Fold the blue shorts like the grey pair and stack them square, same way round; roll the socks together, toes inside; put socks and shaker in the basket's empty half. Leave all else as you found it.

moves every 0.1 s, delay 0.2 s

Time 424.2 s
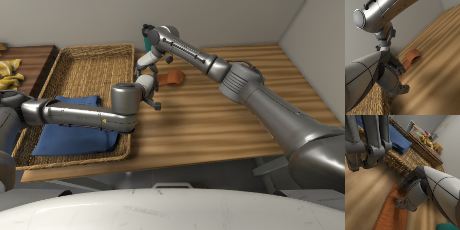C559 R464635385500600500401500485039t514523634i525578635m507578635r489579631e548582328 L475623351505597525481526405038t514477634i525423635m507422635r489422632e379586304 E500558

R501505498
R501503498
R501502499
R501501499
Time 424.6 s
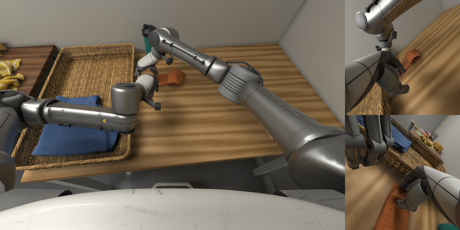C559 R464638385500600500401500485039t514523634i525578635m507578635r489579631e548583328 L475623351505597525481526405038t514477634i525423635m507422635r489422632e379586304 E500558

R501501499
hold
hold
hold
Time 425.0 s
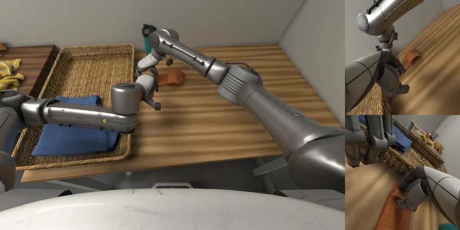C559 R464639385500600500401500485039t514523634i525578635m507578635r489579631e547584328 L475623351505597525481526405038t514477634i525423635m507422635r489422632e379586304 E500558

R501500499
R501501499
hold
R501499498
hold
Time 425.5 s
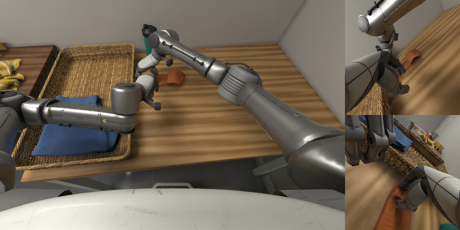C559 R464639385500600500401500485039t514523634i525578635m507578635r489579631e547584328 L475623351505597525481526405038t514477634i525423635m507422635r489422632e379586304 E500558

hold
Rt500501500i500499500m500499500r500498500
R502499499t501504500i500495500m500495500r500495500
R503499499r500495500
R504499499i500495500m500495500r500495500
R504500499t500503500i500495500m500495500r500495500
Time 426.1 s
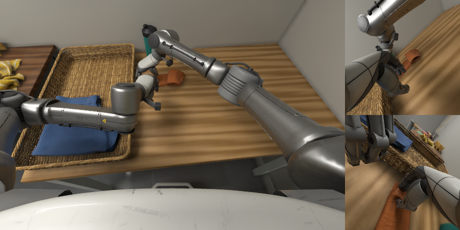C559 R465639385500600500401500485032t515526634i525574635m507574635r489575631e547584328 L475623351505597525481526405038t514477634i525423635m507422635r489422632e379586304 E500558

R504500499t500503500i500495500m500495500r500495500
R504500499i500495500m500495500r500495500
R504501500t500503501i500495500m500495500r500495500
R504501500t500503501i500495500m500495500r500495500
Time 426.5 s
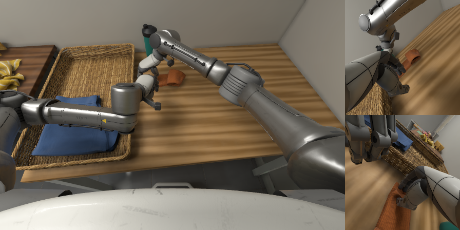C559 R466639385500600500401500485023t515530634i525569635m507568635r489569631e548584327 L475623351505597525481526405038t514477634i525423635m507422635r489422632e379586304 E500558

R504501499t500503501i500495500m500495500r500495500
R505502499t501504500i500494500m500495500r500495500
R504502499t501505500i500494500m500495500r500494500
R504502499t501504500i500494500m500495500r500494500
